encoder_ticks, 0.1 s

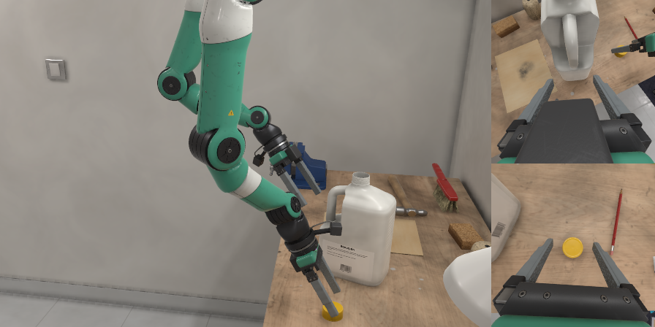R joints -27 -15 66 141 35 75, 221 -185 43, 48 -16 -86, -32 -95 0, 80. L joints -18 -31 108 19 -41 -29, 216 76 181, 51 -38 -77, -60 -80 0, 80. Torso joints 613. Base. Camera -89 -1158 738, 10 93 -35, 99 -11 1
1739,1881,2795,3653,2450,2900,80,1842,1698,3278,2259,1587,1719,80,613,0,0,2048

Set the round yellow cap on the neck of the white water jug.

1728,1927,2662,3565,2391,3016,80,1842,1699,3278,2260,1587,1718,80,613,0,0,2048
